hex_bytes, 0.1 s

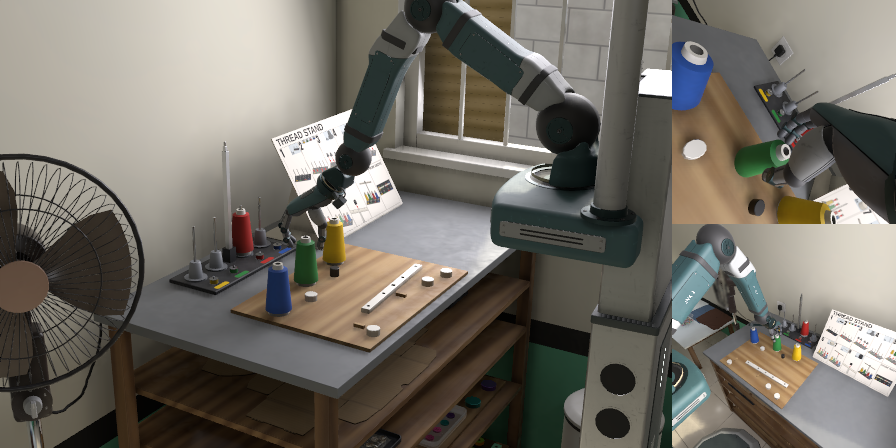R -66 736 1924, 4 99 15, -96 0 29, 51, tips 15 14 125, 24 80 126, 6 80 125. Base. Camera 846, 0 34 94, 100 0 0

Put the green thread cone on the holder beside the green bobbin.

80780082C800800800763800800800800800800800800800800800800
